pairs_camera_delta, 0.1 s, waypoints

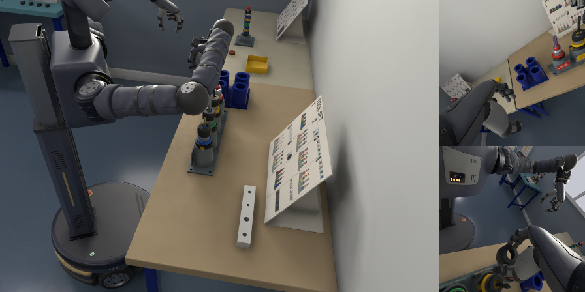R -77 -283 1346, -6 77 64, -64 -52 56, 42, tips 16 18 124, 24 75 125, 6 75 125, -11 43 56, -22 42 51. L -221 -528 1585, -6 76 65, -100 -1 -8, 46, tips 15 -16 124, 24 -77 125, 6 -78 125, -10 -40 66, -21 -39 59. Base. Camera 937, 6 -76 -65

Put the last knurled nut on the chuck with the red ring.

R: position x=+49 y=-49 z=+27 rotation rx=+0.5 ry=-1.4 rz=-1.5 grip=-14 thumb thumb_x=+2 thumb_y=+24 thumb_z=-6 index index_x=-1 index_y=-12 index_z=-2 middle middle_x=+0 middle_y=-12 middle_z=-3 ring ring_x=+0 ring_y=+0 ring_z=+0 little little_x=+1 little_y=-2 little_z=+2 | L: position x=+0 y=+0 z=-1 grip=+1 thumb thumb_x=+0 thumb_y=+0 thumb_z=+0 index index_x=+0 index_y=+0 index_z=+0 middle middle_x=+0 middle_y=+0 middle_z=+0 little little_x=+1 little_y=+0 little_z=+0 | base forward=+0 left=+0 turn_left=+0.0
